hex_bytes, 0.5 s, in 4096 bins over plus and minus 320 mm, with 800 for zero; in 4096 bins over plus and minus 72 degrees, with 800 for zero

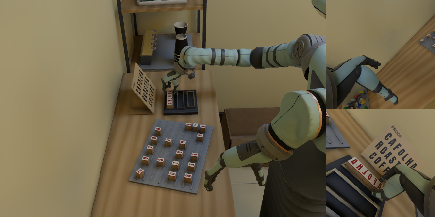R -20 866 1212, 0 100 -1, -100 0 3, 12, tips 12 21 104, 13 54 106, 6 38 53. L 110 512 411, 0 100 0, 100 0 -3, 81, tips 13 10 103, 18 -89 104, 3 -89 105. Base. Camera 903, -4 62 79, 100 6 0

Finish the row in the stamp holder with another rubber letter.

8048007A1800800800C0E8067DD8027FF8327FC7FA801820800800800800800800000800800800800800800800800800800800800
